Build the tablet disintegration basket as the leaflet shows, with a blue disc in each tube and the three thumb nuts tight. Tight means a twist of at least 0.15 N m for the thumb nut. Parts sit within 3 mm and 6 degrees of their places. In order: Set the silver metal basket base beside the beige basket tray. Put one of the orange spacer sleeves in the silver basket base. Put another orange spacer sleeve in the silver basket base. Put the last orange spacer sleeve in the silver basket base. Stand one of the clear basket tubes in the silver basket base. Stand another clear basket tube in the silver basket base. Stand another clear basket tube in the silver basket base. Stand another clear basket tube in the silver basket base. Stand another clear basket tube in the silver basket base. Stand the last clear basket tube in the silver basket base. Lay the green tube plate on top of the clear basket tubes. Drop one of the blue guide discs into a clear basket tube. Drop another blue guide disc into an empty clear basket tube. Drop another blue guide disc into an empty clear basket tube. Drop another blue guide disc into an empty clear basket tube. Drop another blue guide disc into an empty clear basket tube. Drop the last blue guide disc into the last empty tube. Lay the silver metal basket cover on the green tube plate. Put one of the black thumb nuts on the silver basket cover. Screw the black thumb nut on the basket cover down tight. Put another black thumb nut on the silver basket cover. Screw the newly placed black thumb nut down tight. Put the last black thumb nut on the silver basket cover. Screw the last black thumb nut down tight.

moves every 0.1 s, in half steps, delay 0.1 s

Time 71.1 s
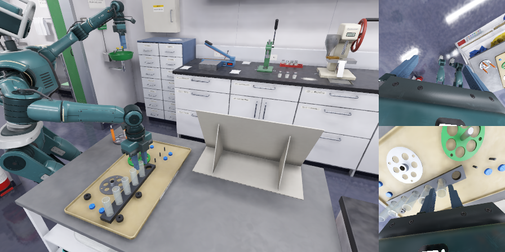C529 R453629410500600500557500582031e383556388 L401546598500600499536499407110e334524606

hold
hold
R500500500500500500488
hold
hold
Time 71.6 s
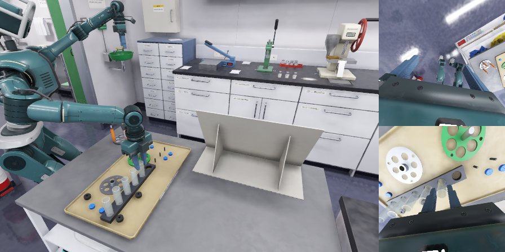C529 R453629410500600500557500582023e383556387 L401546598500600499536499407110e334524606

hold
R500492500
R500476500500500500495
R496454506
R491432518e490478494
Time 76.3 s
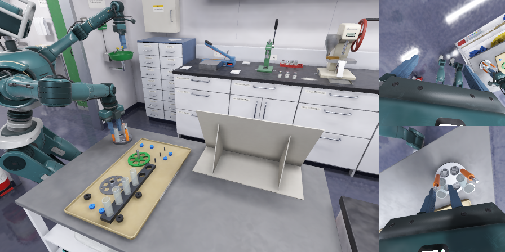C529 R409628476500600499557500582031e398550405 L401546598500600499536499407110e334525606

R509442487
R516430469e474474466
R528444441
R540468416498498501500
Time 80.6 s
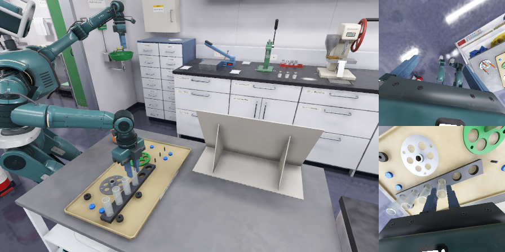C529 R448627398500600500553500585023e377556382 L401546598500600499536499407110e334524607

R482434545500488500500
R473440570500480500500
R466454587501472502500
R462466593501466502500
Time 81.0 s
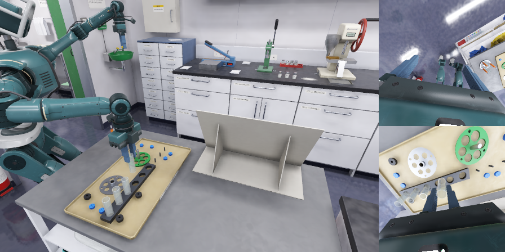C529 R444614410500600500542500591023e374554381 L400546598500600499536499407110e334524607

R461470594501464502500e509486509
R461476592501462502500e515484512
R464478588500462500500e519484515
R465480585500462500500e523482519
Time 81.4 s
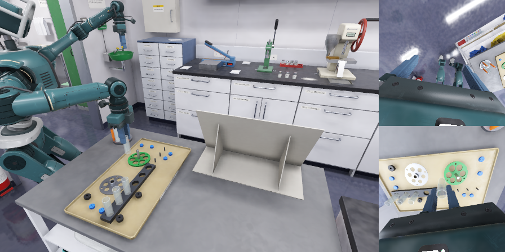C529 R437608427500600500520500598023e376552382 L401546598500600499536499407110e334524606

R467482584501462502500
R466484587501462502500
R465484590501462502500
R462484593502462499500
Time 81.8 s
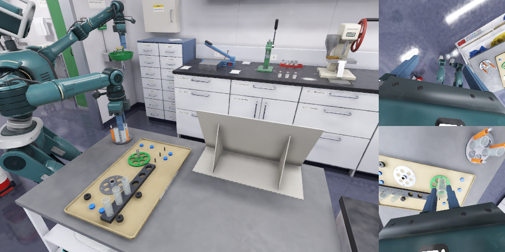C529 R428604448500600499488501599023e384547389 L401546598500600499536499407110e334524606

R461486596502464499500
R460490597500468500500e543474554
R463494591501472502500e541472558
R473504566501482502500
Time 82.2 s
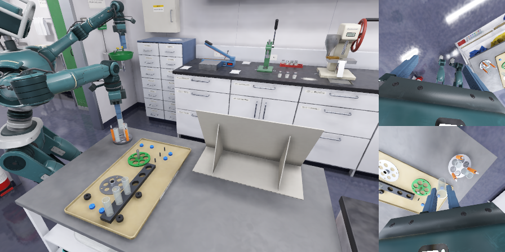C529 R421601466500600499466501594023e391544397 L401546598500600499536499407110e334524606

R483514538500490500500
R495512516502496499500
hold
hold
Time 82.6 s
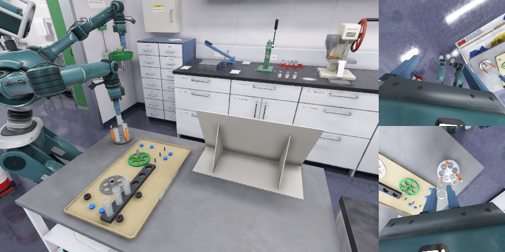C529 R417603476500600499457501590023e395542404 L401546598500600499536499407110e334524606

hold
hold
R499516498
R497536499
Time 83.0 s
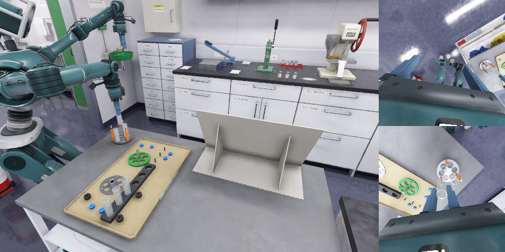C529 R417604475500600500457500590023e395542403 L400546598500600499536499407110e334524606

R497554499
R500564500
R500570500
R500568500
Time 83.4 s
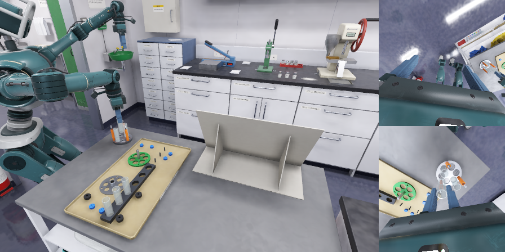C529 R416617475500600499457500590023e397547404 L401546598500600499536499407110e334524606

R500558500e508512512
R500546500e505510506
R500532500
R500522500
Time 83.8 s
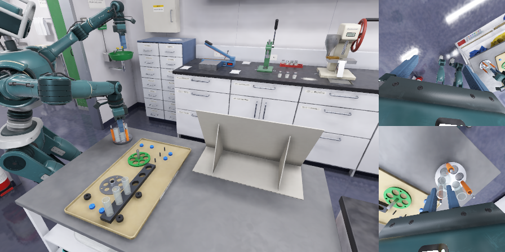C529 R416628475500600500457500590023e398550406 L401546598500600499536499407110e334524606

R502510499
hold
hold
hold
R500502500498500501514
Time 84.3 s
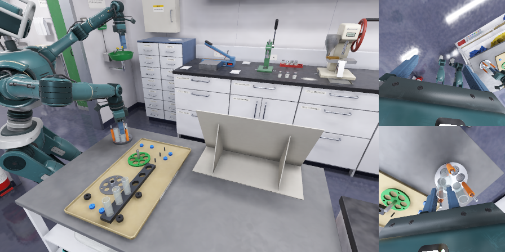C529 R417629475500600500457500590023e398551406 L401546598500600499536499407110e334524606

R500502500498500501508
hold
hold
R500490500
R500476500
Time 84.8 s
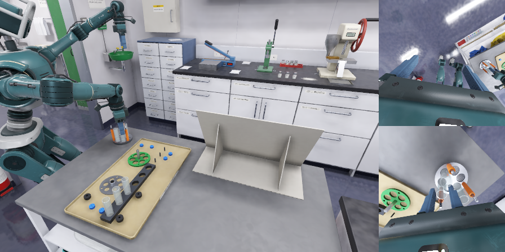C529 R416629475500600499457501590031e399551406 L401546598500600499536499407110e334524606

R502454495
R505434484
R513436460
R522456428
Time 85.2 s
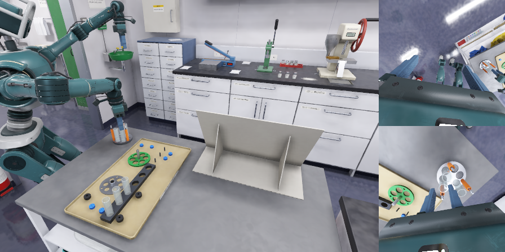C529 R417618473500600499457501590031e395547401 L401546598500600499536499407110e334524606

R527476408
R531484401e446512438
R531490401e449512448
R530492400500498500500e450516454
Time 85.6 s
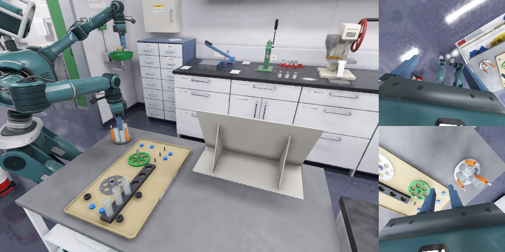C529 R422613456500600500457500590031e386549391 L401546598500600499536499407110e334524606

R530494400e449520457
R531496399e456518466
R532498400
R531498401
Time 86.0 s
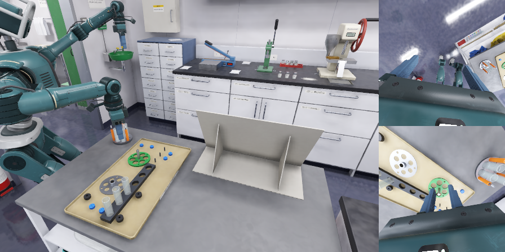C529 R430612432499600500456500590031e374554380 L401546598500600499536499407110e334524606

R530500400
R531502399
R531502399499498498500
R530504400
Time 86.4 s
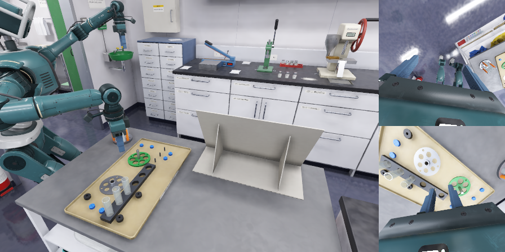C529 R437612410500600500456500590031e369556377 L401546598500600499536499407110e334524606

R529506402
R529510407
R523518430
R513528464
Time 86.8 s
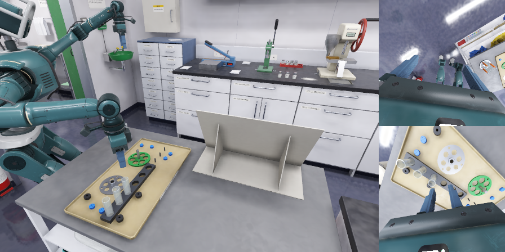C529 R443613390500600500455500590031e369557377 L401546598500600499536499407110e334524606

R505526488
hold
R500502500
hold
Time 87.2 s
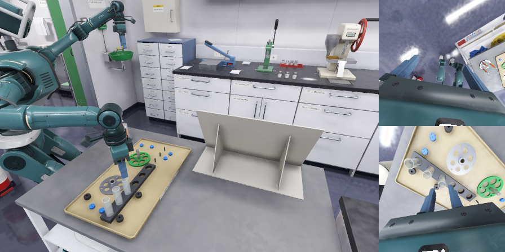C529 R444617387500600500455500589031e369557378 L401546598500600499536499407110e334524606

hold
R501512502
R499524503
R498530501
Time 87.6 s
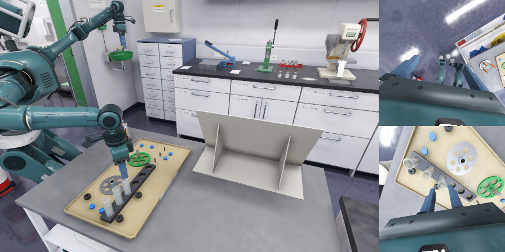C529 R444619387500600500455500589031e369557378 L400546598500600499536499407110e334524606

R500532500
R500530500
R500526500
R499524498
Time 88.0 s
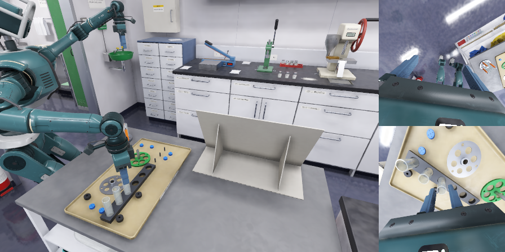C529 R444626387500600500455500589031e370558378 L401546598500600499536499407110e334524606

R499520498
R500512500
hold
hold
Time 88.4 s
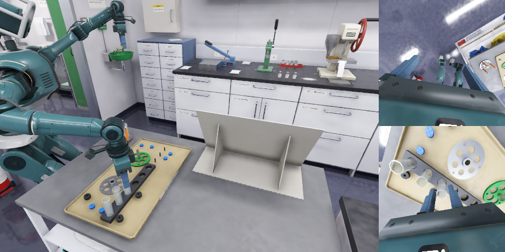C529 R444629387500600500455500589031e371558378 L401546598500600499536499407110e334524606

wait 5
R502500499501500502488
hold
R500500500500500500500
hold
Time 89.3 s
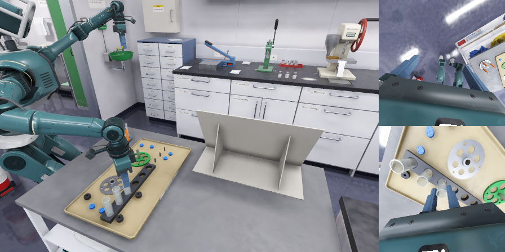C529 R444629387499600500455499589024e371558379 L401546598500600499536499407110e334524606

hold
R500500500500500500495
R500490500
R500476500
R497454508
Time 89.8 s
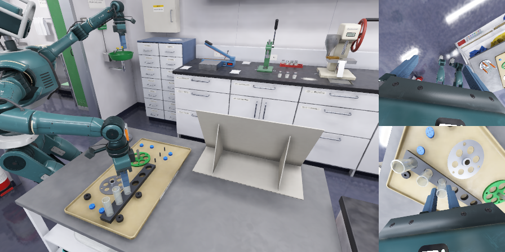C529 R444627387500600500455500590023e371558378 L401546598500600499536499407110e334524606

R492434524
R484430548
R476442573
R471458589
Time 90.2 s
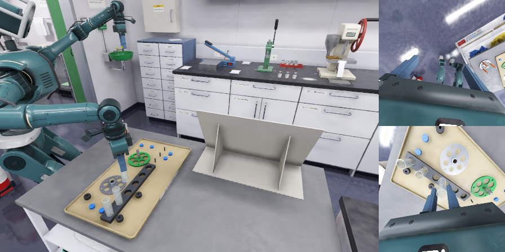C529 R442614395500600500455500590023e368557377 L400546598500600499536499407110e334524606

R470468596
R468472600
R466476600e516484510 Le500500500
R469480601
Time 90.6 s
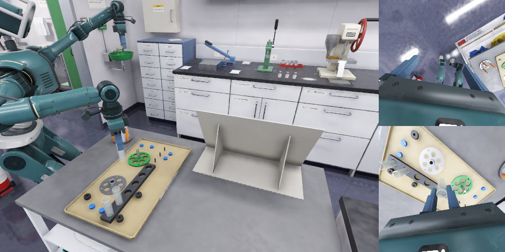C529 R435607415500600500455500590023e369556377 L401546598500600499536499407110e334524606

R469480601
R466484600501502502500
R467484602
R467486602
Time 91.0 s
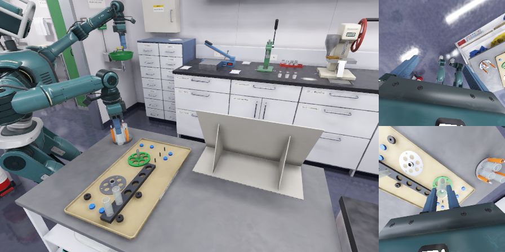C529 R428603436500600500456500590023e375552381 L401546598500600499536499407110e334524606

R467486602
R469488601e550468549
R467490602e549462556
R466490600500502500500
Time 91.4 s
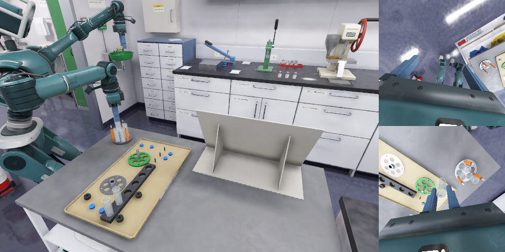C529 R419600461500600499456500590023e387544393 L401546598500600499536499407110e334524606

R466492600
R468496600
R470502596
R476508577
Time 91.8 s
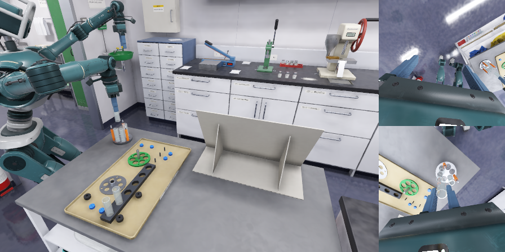C529 R413600480500600499457501590023e395540405 L401546598500600499536499407110e334525606

R485518546
R494520519
hold
hold
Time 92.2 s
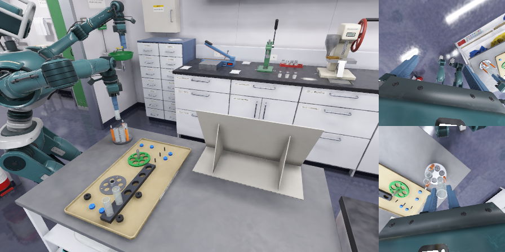C529 R410603489500600499457501590023e400539414 L401546598500600499536499407110e334525606

hold
R501518497
R501536497
R501554497e505514502
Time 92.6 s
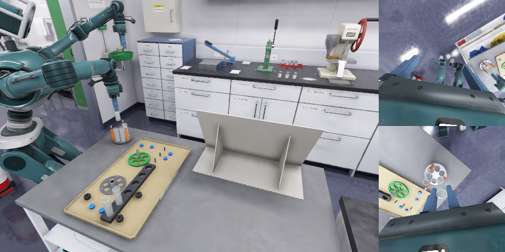C529 R410605488500600499457501590023e401540414 L400546598500600499536499407110e334525606

R500564500
R500568500
R500568500
R500558500
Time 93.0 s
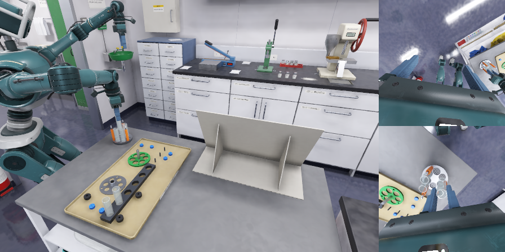C529 R410619488500600499457501590023e402544416 L401546598500600499536499407110e334524606

R500546500
R500532500
R500522500
R500512500
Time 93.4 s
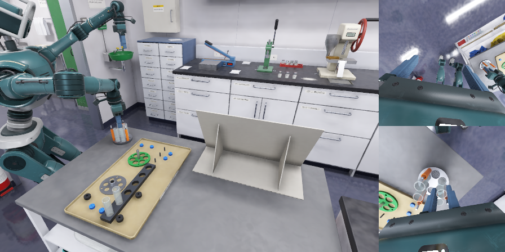C529 R410628488500600500457500590023e404549417 L401546598500600499536499407110e334524606

hold
hold
R500500500500500500514
R500500500500500500508
hold
